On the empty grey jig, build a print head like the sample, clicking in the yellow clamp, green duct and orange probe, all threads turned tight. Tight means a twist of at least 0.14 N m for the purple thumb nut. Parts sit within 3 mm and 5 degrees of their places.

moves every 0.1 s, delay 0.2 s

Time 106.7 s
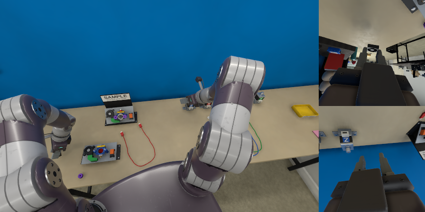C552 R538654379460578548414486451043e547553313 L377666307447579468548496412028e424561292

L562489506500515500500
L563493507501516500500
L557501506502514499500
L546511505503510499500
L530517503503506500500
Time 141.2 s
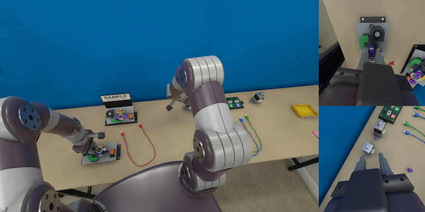C552 R544654379546578542571496429041e525553314 L417669312499600500527500596021e430552280

L500499499500554500500
L500499499500555500500
L500499499500555500500
L500499499500555500500
L500500499500555500500
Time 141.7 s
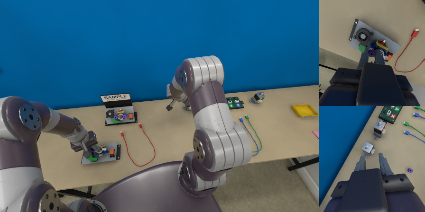C552 R544654379546578542571496429041e525553314 L417669312500600500597500525021e430552280

L500500499501555500500
L500500499501555500500
L500500499500555500500
L499500499500555501500
L499500499500555501500
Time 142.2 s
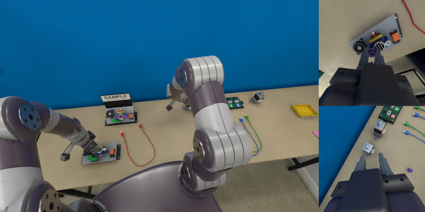C552 R544654379546578542571496429041e525553315 L417670312500600501570500429021e430552280

L499500499500555500500
L499500499500555500500
L499500499501554500500
L499500499501555500500
L499500499501555501500
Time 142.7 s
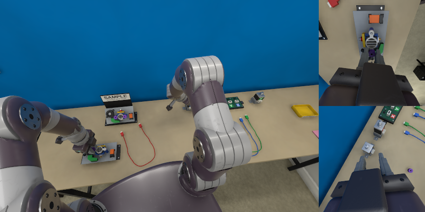C552 R544654379546578542571496429041e525553315 L417670312500600500473500404021e429552281

L499500499500551501500
L500500499500532500500
hold
hold
hold
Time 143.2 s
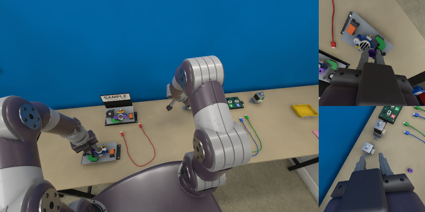C552 R544654379546578542571496429041e525553315 L417670312500600500417500444021e430552281

L500499499500477500508
L500499499500453500500
L499498499500446500500
L500498499500445500500
L500498499500445501500
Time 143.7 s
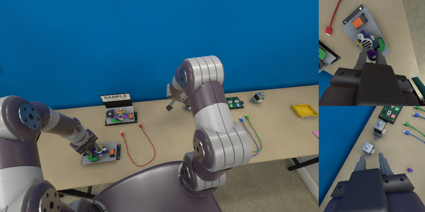C552 R544654379546578542571496429041e525553314 L417669312500600500459500409029e430552280

L500499499500445501500
L500499499500445500500
L501499499500445499500
L500499499500445500500
L500500499500445500500
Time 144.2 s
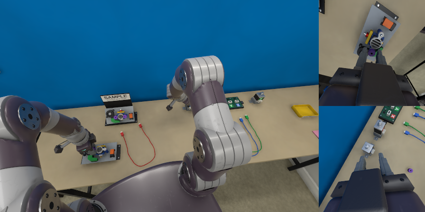C552 R544654379546578542571496429041e525553314 L417669312500600501559501419029e430552280

L501500499500445500500
L500499499500445500500
L500499499500446500500
L500499499500446500500
L501500499500445500500
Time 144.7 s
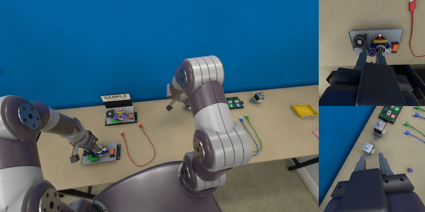C552 R544654379546578542571496429041e525553314 L417669312499600500598501520029e430552280

L501500499500445500500
L500499499500445500500
L500499499501445500500
L500499499501445500500
L500499499500445499500
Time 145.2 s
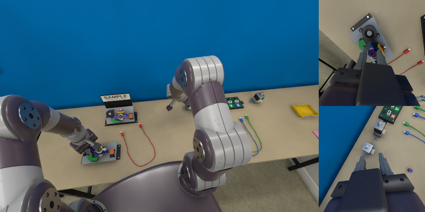C552 R544654379546578542571496429041e525553314 L417669312499600501531500595029e430552280

L500499499500445499500
L500500499500445500500
L500500499500446500500
L501499499500445500500
L500499499500445500500
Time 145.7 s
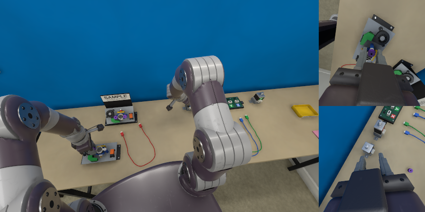C552 R544654379546578542571496429041e525553314 L417669312500600500442500581029e429552281

L500499499500445501500
L500499499500445500500
L500499499500449500500
L500500499500468500500
hold
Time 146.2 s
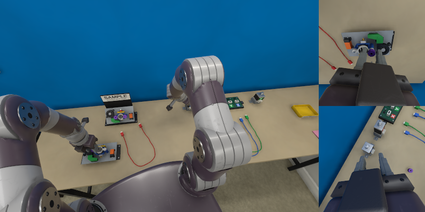C552 R544654379546578542571496429041e525553314 L417669312500600500400500492029e429552281

hold
hold
L500499499500523500490
L500499499500546500500
L500499499500555500500
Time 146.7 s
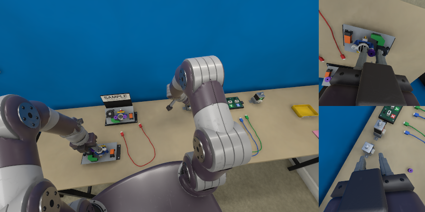C552 R544654379546578542571496429041e525553314 L417669312500600500400500496021e429552281

L500499499501555500500
L500499499501555500500
L500499499500555500500
L500499499500555500500
L500499499500555500500
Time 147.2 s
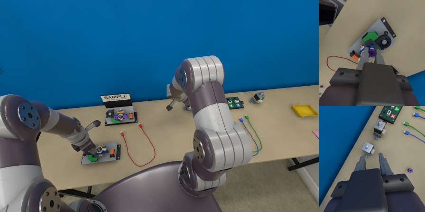C552 R544654379546578542571496429041e525553314 L417669312500600500446500584021e429552281

L500499499500555500500
L500499499500555500500
L500499499500555500500
L500499499500555500500
L500499499501555500500
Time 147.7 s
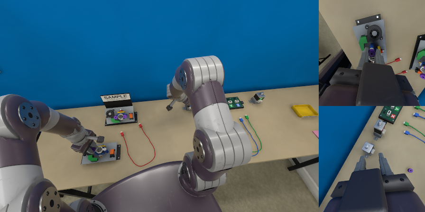C552 R544654379546578542571496429041e525553314 L417669312500600500546500589021e429552281

L500499499501555500500
L500499499500555501500
L500499499500555501500
L500499499500555500500
L500500499500554500500
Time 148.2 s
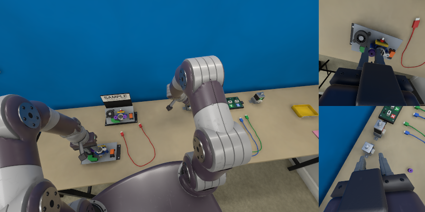C552 R544654379546578542571496429041e525553314 L417669312500600501600500504021e430552281

L500500499500555500500
L500500499500555500500
L500500499500555500500
L500500499500555500500
L500500499501555500500
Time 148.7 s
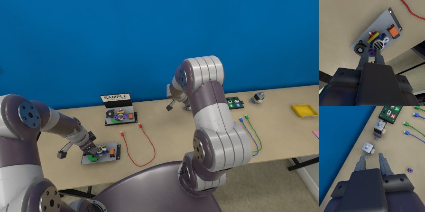C552 R544654379546578542571496429041e525553314 L417669312500600500554500416021e429552281

L500500499501555500500
L499500499500554501500
L500500499500555501500
L500500499500555500500
L500500499500551500500
